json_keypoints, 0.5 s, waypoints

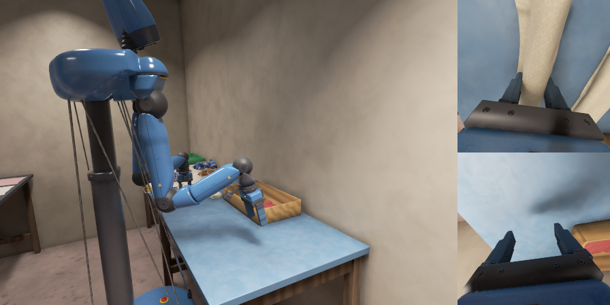R 426 -350 111, 24 0 -97, -6 100 -1, 80. L 292 367 26, 1 0 -100, 100 4 1, 45. Base. Camera -11 -1195 541, 36 92 -17, 93 -37 -4
{"right": {"points": [396.4, -350.0, 227.9, 428.4, -399.8, 112.1, 422.8, -299.6, 110.9]}, "left": {"points": [290.9, 367.2, 146.4, 324.1, 368.4, 26.7, 259.4, 365.8, 26.2]}, "base": [0.0, 0.0, 0.000]}

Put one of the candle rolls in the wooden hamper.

{"right": {"points": [396.4, -350.3, 227.8, 428.4, -400.1, 112.0, 422.8, -299.9, 110.9]}, "left": {"points": [300.7, 348.2, 193.6, 342.8, 349.7, 77.1, 281.2, 346.8, 71.2]}}
